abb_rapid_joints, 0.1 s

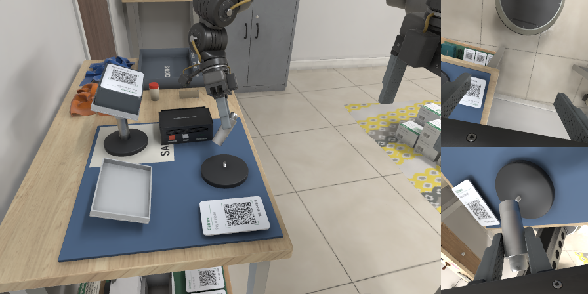R joints 97 58 -115 84 -60 41 -43, 500 -377 125, -13 59 -80, -30 -79 -53, 27. L joints 129 -7 -89 116 -67 32 -140, 313 -54 323, 0 0 -100, 0 100 0, 110. Torso joints 757. Base. Camera 641 269 546, -15 -79 -60, -98 18 2
T_ROB_R: MoveAbsJ [97.3,57.6,-115.2,84.4,-59.9,41.3,-43.2], vmax, fine, tool0;
T_ROB_R: g_MoveTo 27.0;
T_ROB_L: MoveAbsJ [128.8,-6.7,-89.0,115.8,-67.4,32.3,-140.5], vmax, fine, tool0;
T_ROB_L: g_MoveTo 110.0;
Set_torso [756.8];
Set_base [0.0,0.0,0.0];

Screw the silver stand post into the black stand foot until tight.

T_ROB_R: MoveAbsJ [96.4,51.4,-115.2,77.5,-66.5,46.8,-32.9], vmax, fine, tool0;
T_ROB_R: g_MoveTo 21.1;
